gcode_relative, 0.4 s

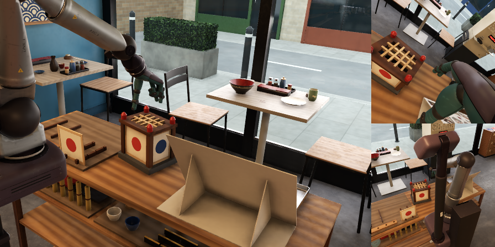R 474 -74 1161, 0 0 -100, 100 0 0, 96, tips 15 -12 123, 23 106 124, 6 106 125, -10 40 66, -21 39 59. Base. Camera -343 -895 1580, 72 57 -39, 64 -77 5

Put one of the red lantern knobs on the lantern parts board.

G91 G1 X0.8 Y-1.9 Z-0.5
M100 (base) 31.9 -89.1 4.6
